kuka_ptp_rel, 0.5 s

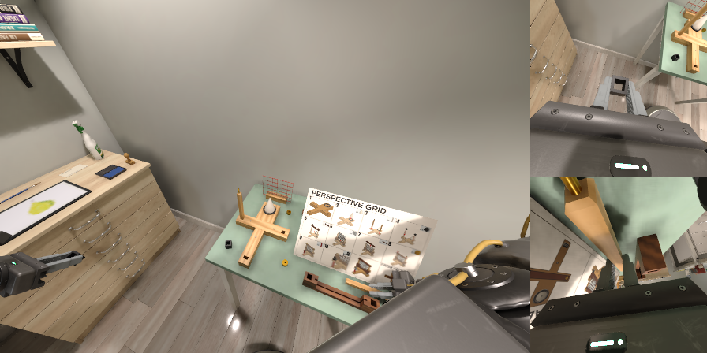R joints 28 88 -124 105 37 16 44, 192 -477 815, 50 50 -71, -71 71 0, 15. L joints 32 58 -16 104 -70 -8 -112, 564 377 1027, 54 -48 -70, -66 -75 0, 26. Torso joints 815. Base. Head -23 39. Camera 129 -33 1521, 71 -30 -63, -39 -92 0

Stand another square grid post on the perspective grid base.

R: PTP_REL {A1 0.84, A2 3.51, A3 1.46, A4 3.30, A5 -3.12, A6 0.36, A7 -1.22}
R: GRIP(0.0)
L: GRIP(1.4)
